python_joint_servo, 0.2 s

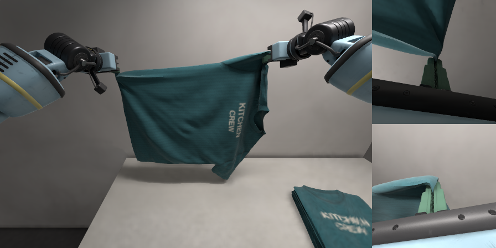R joints 113 35 -71 58 -109 49 -169, 735 -296 1430, 93 20 -30, 22 -97 4, 3. L joints 109 34 -71 66 -125 51 38, 735 266 1393, 95 -11 -31, 8 99 -11, 3. Torso joints 514. Base. Head 0 26. Camera 108 0 1471, 90 0 -43, 0 -100 0
right.servo_j([1.981, 0.606, -1.238, 1.005, -1.903, 0.854, -2.946])
right.gripper.move(0.003)
left.servo_j([1.907, 0.594, -1.240, 1.156, -2.175, 0.897, 0.657])
left.gripper.move(0.003)
torso.move(0.514)
base.move(0.000, 0.000, 0.000)
head.move(0.000, 0.450)

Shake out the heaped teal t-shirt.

right.servo_j([1.942, 0.552, -1.245, 0.895, -1.944, 0.740, -2.964])
right.gripper.move(0.005)
left.servo_j([1.873, 0.524, -1.245, 1.030, -2.231, 0.781, 0.642])
left.gripper.move(0.000)
